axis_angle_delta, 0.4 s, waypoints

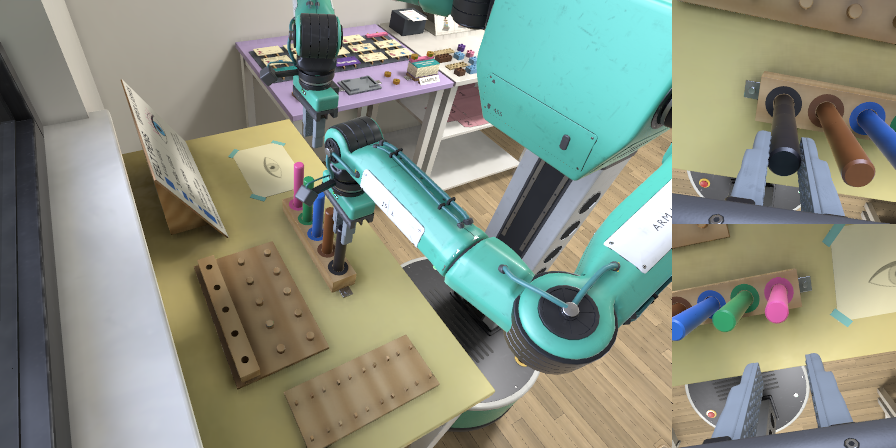R 430 -284 225, 0 0 -100, -8 -100 0, 34. L 478 -79 147, -1 0 -100, -7 -100 0, 22. Base. Camera 812 344 733, -41 -55 -72, -85 53 8

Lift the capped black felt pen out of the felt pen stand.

right position: 0.0 0.3 0.0; rotation: 0.98 -0.13 -0.15 1.7; gripper: 4.5
left position: -0.1 0.4 3.3; rotation: -0.98 -0.16 0.12 1.9; gripper: 0.0
base: 0.0 0.0 0.0
